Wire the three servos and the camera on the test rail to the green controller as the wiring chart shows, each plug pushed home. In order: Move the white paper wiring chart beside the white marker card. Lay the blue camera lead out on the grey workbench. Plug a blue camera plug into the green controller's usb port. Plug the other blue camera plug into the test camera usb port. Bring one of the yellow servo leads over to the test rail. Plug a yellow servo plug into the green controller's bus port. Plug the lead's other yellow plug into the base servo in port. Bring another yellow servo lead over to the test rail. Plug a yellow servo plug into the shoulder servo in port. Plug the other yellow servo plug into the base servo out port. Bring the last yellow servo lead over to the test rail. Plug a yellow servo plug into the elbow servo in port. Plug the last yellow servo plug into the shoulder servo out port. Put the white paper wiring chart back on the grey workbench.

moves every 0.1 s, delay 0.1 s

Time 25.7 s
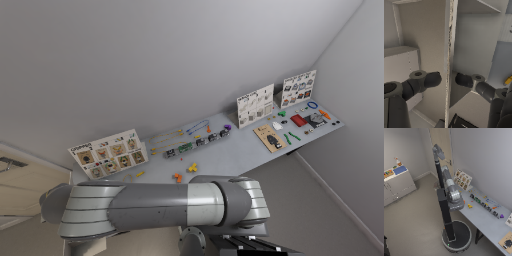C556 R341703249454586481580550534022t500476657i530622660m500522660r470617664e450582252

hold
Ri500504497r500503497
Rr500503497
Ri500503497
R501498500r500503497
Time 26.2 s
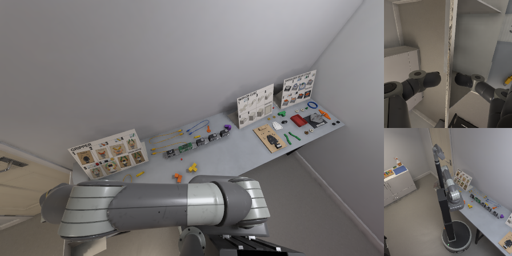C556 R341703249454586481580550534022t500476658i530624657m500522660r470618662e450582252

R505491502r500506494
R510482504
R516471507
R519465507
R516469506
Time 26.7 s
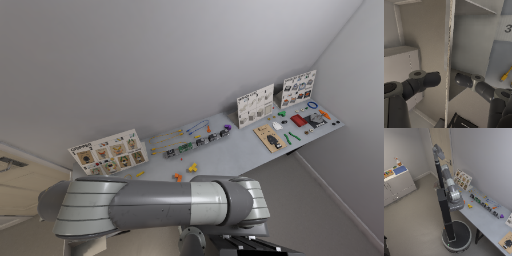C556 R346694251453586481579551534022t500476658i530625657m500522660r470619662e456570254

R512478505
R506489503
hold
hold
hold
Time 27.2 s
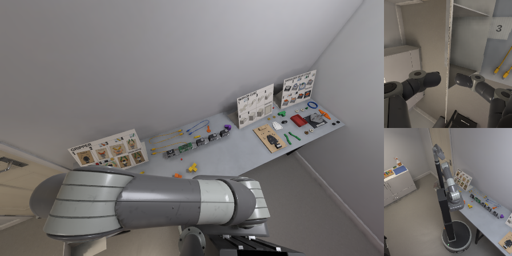C556 R350686253454586481580550534022t500476658i530625657m500522660r470619662e459565254

R505501504500501500500
R511502510500502499500t500503499i500498502m500495498r500505496
R520505520500504498500t500502500i500500501m500498500r500506495
R529507529501506497500t500505498i500497503m500493497r500504497
R540511538501508497500t500501500i500501499m500501501r500504497
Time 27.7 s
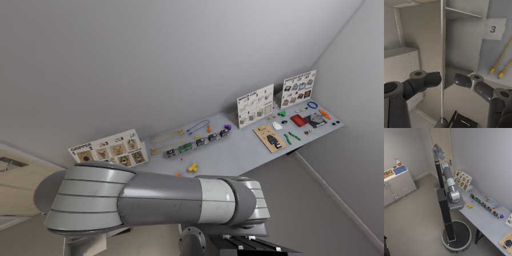C556 R357688260454587483582549530018t500478657i530624657m500519659r470622659e462561257

R546512544501509496500t500503499i500499501m500495498r500500499
R549513547501510495500t500499501i500502498m500503502r500501498
R549513548501510495500r500502498
R549514547501510495500r500503497
R549513547501510495500r500503497e510493521
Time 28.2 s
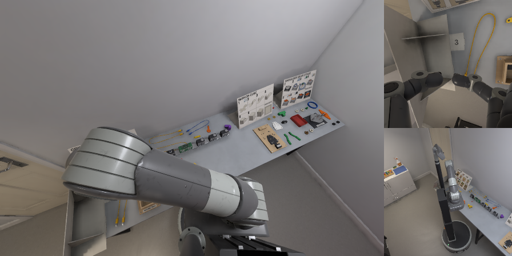C556 R385695287459591494590541514017t500479657i530623659m500519660r470621660e469553271

R549513547500509495500i500503497r500505496e510495522
R548514547500509495500r500503497
R548514547500510495500
R549513547500510495500r500505496
R550514548500510495500r500503497
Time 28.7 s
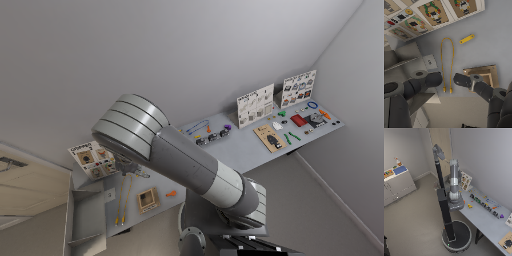C556 R409702311466594500594534498018t500478658i530622659m500520660r470620661e475551286

R549514548500510495500
R549514548500510495500r500505496
R549514547500510495500r500505496
R549513548499510495500
R549513548499510496500
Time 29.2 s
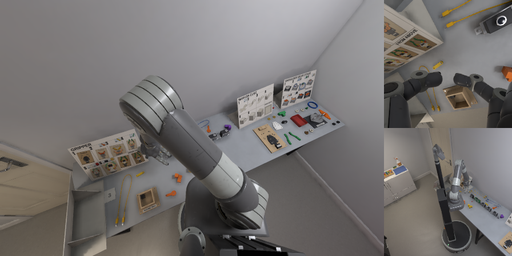C556 R436710338475597505595526480018t500478658i530622659m500520660r470623659e480555300

R549514548499510496500
R549514548499510495500
R549513549499510495500
R548513547499510496500
R549513548498510496500
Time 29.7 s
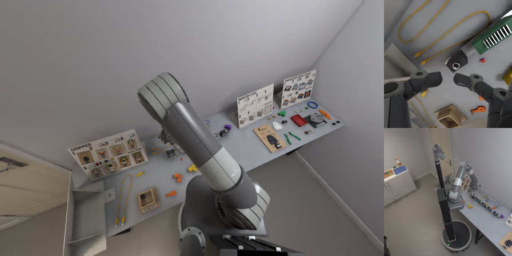C556 R463717365484598507591517462018t500478658i530622659m500520660r470625657e483564315

R549513548498510496500
R548513547499509496500
R547513547499509496500
R548513548498510496500
R549513548498510497500
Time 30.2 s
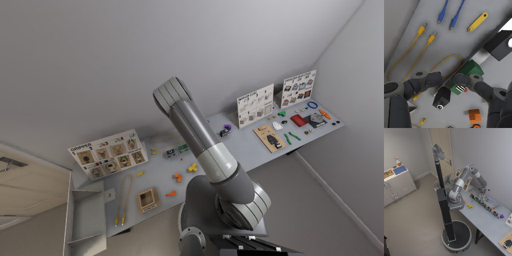C556 R492725394493600504582508443018t500478658i530622659m500520660r470625657e486580330

R549514549498510497500
R548513547498510497500
R542511541499509497500
R534509534499507497500
R523506524500504498500
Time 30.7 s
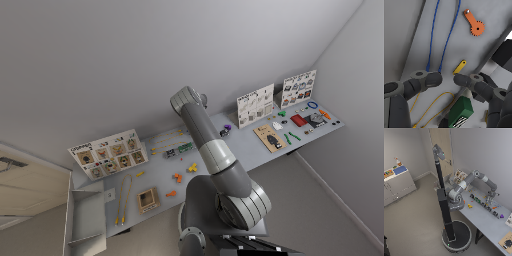C556 R514732416499600500572501431018t500478658i530622659m500520660r470625657e497600344

R514504514500503499500
R506501506
R501500502501500500500
hold
R500500499
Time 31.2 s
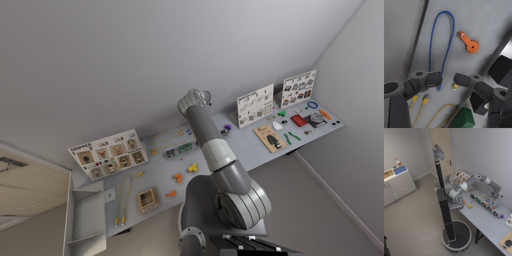C556 R520733422500600500569500428018t500478658i530622659m500520660r470625657e500604346

R500501499t500496500m500504500
R499504501500504500500
R498508503500509500500
R497516505500515500500
R496523506501518501500
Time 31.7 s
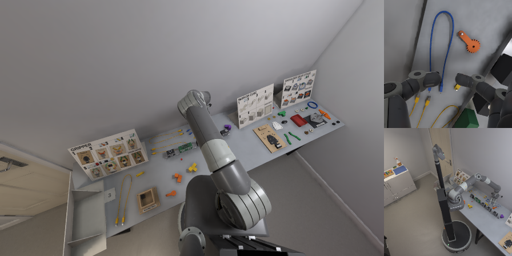C556 R519736423500600500562500422025t500475658i530622659m500523660r470625657e499609346

R497529505501516501500
R498530504501511500500
R500529501500505500500
R500526500
R500521500
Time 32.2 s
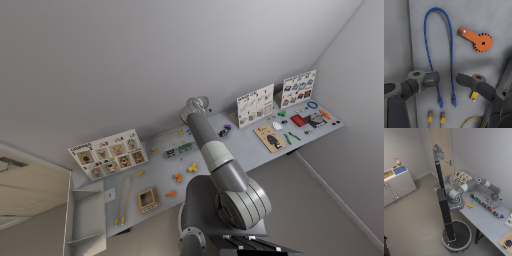C556 R518751424500600499544499410026t500474658i530622659m500523660r470625657e502623348

R500516500501500500500
R500510500
R500505500
R500502500
hold
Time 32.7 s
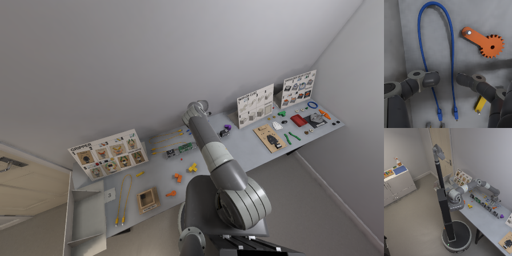C556 R518758424500600500544500410026t500474658i530622659m500523660r470625657e503628348

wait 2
R501501500
R501503500
R500504500
R500504500
R500504500
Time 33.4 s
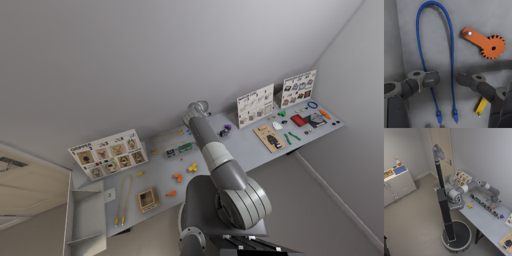C556 R518759424500600500544500410026t500474658i530622659m500523660r470625657e503629348

R500504500
R500504500
R500504500
R500504500
R500500500
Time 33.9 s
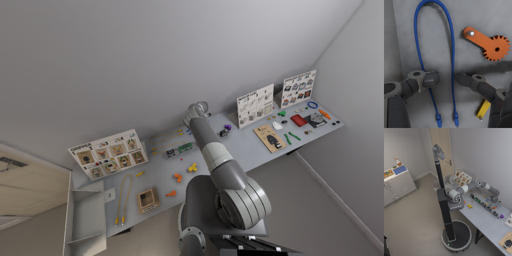C556 R518761425500600500544500410025t500475657i530622659m500523659r470625657e504631348

hold
hold
hold
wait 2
Rt500504500i500502498m500498500
R501500500t500507500m500495500
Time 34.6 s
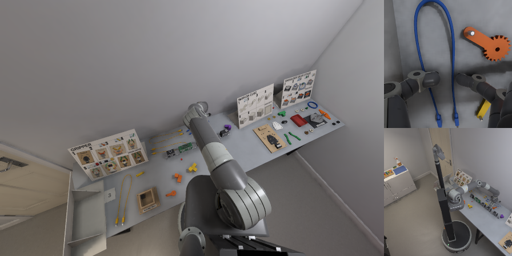C556 R518761425500600500544500410024t500476657i530622659m500523660r470625657e504631348

hold
Rm500496500
Rm500496500
Rt500502500m500496500
Rt500502500m500496500
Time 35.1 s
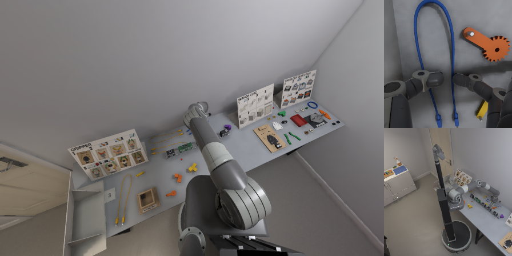C556 R518761425500600500544500410012t500481658i530622660m500517660r470625657e504631348

Rt500503500m500496500
Rt500504500m500496500
Rt500504500m500496500
Rt500504500m500496500
Rt500504500m500495500
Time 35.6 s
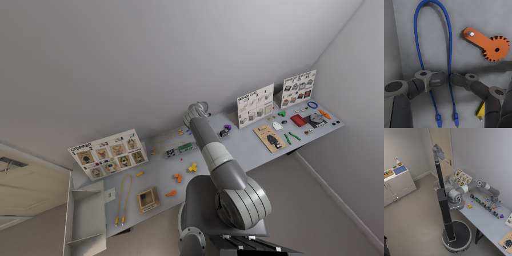C556 R518761425500600500544500410002t500486658i530622660m500511660r470625657e504631348

Rt500504500
Rt500504500m500495500
Rt500504500m500495500
Rt500504500m500495500
Rt500501499m500498499
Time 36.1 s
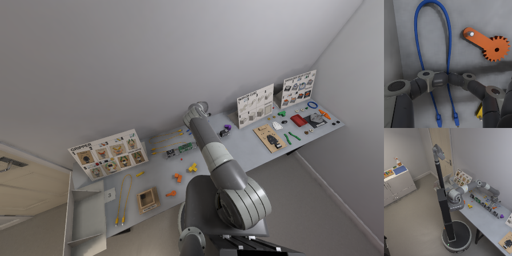C556 R518761425500600500544500410000t500489659i530621660m500508661r470625657e504631348

Rt500505496i500501499m500492495r500497502
Rt500509494i500497502m500486491r500494506
Rt500511493i500493505m500483489r500493506
Ri500492506r500492506
Ri500492506r500492506
Ri500493505r500492506
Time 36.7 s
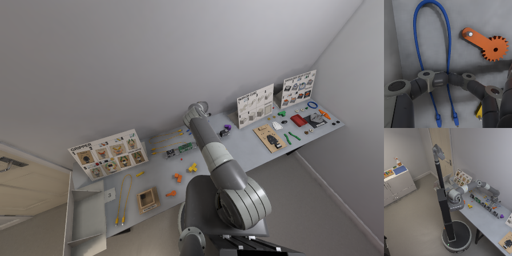C556 R518761425501600499544499410000t500489659i530615665m500508661r470616664e504631348

Ri500493505r500492505
Rr500492505
Rr500492505
R498501502r500492505
R498498502r500492505
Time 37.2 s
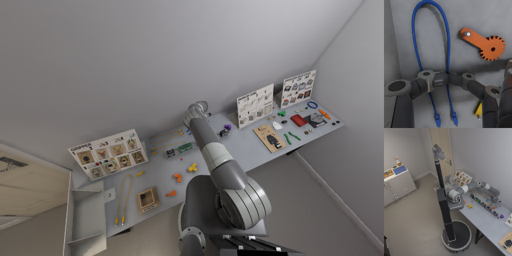C556 R518760424501600498544498410000t500489659i530612667m500508661r470613666e504631348

R498491502r500492505
R499483502r500492505
R499469501i500501499r500492505
R498458499r500491504
R493449498r500493503
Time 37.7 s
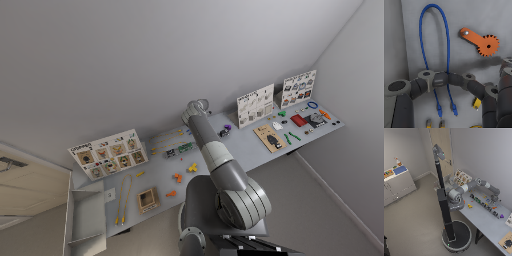C556 R518750424500600500544500410000t500489659i530604673m500508661r470601673e500618347

R487444496r500495502
R479442493
R472441490
R464443488
R459446486
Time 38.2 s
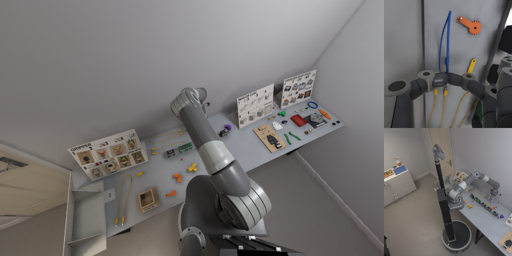C556 R507719421500600501544501410000t500489659i530602674m500508661r470595676e489593338

R458447486
R459446486
R465444488
R472441491
R480437494
